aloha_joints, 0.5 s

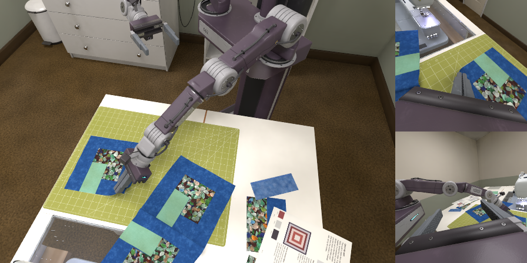R joints 20 49 112 71 92 16, 399 -46 1046, 2 100 -7, 100 -2 4, 110. L joints 5 95 25 16 19 159, 750 230 780, 67 -3 -74, -4 -100 0, 2. Torso joints 662. Camera 718 652 1593, -33 -48 -82, -83 56 1
[0.095, 1.654, 0.441, 0.281, 0.327, 2.773, 0.01, 0.345, 0.852, 1.949, 1.241, 1.610, 0.278, 1.00, 0.662]

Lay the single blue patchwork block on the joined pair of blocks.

[0.130, 1.520, 0.671, 0.469, 0.250, 2.557, 0.00, 0.345, 0.851, 1.951, 1.241, 1.610, 0.277, 1.00, 0.662]
